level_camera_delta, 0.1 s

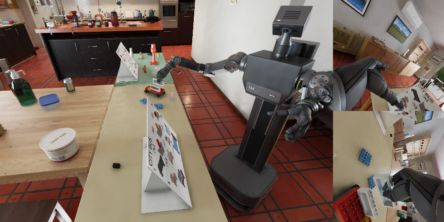R -64 526 1205, -54 81 21, -42 -5 -90, 0, tips 12 34 104, 20 44 105, 5 42 105, -9 36 47, -18 35 42. L 357 330 430, -97 23 -4, -4 -1 100, 81, tips 13 10 103, 18 -89 104, 3 -89 105, -11 -90 102, -24 -88 86. Base. Camera 1425, 0 55 83, 100 1 0

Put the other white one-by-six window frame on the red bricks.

R502515557499510500500t501526486i498492497m498482488r500500500l500500500 L500500500 B500500500
